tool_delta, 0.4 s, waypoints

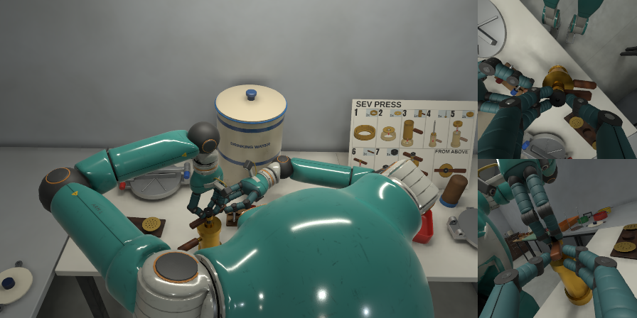R -27 762 714, -73 4 -68, -63 35 69, 16, tips 0 -17 145, 12 16 147, -12 17 147. L -69 732 677, 1 100 0, -74 1 -67, 18, tips 0 20 146, 12 -15 146, -12 -15 147. Base. Camera 906, 1 64 77, 100 -1 0

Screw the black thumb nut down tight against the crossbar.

R500500500500500500499t500499500i500500499m500500500 L500500498500500472511t500506500i500493500m500492500 B500500500
